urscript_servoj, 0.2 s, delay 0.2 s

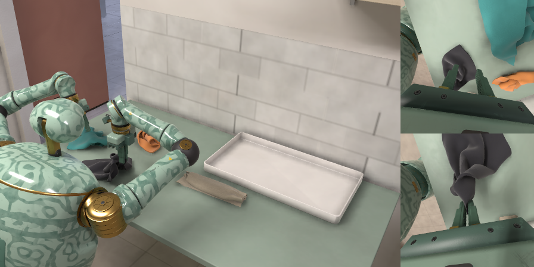R joints 124 15 -75 107 -119 130 133, 451 -14 125, -1 0 -100, 99 11 -1, 7. L joints 123 67 -78 112 -99 112 104, 501 257 128, 0 -39 -92, 100 0 0, 41. Torso joints 110. Base. Camera -445 -943 972, 72 48 -50, 56 -83 2
servoj([2.1720, 0.2610, -1.3103, 1.8668, -2.0744, 2.2607, 2.3155]) # right
rq_move(239) # right
servoj([2.1499, 1.1668, -1.3533, 1.9537, -1.7212, 1.9590, 1.8155]) # left
rq_move(161) # left
set_torso([0.110])
set_base([0.000, 0.000, 0.0000])

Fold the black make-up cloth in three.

servoj([2.3492, 0.2480, -1.2970, 1.7079, -1.9991, 2.3623, 2.1990]) # right
servoj([2.0561, 1.2484, -1.2963, 1.9715, -1.5713, 1.8208, 1.8113]) # left
set_base([0.000, 0.000, 0.0001])
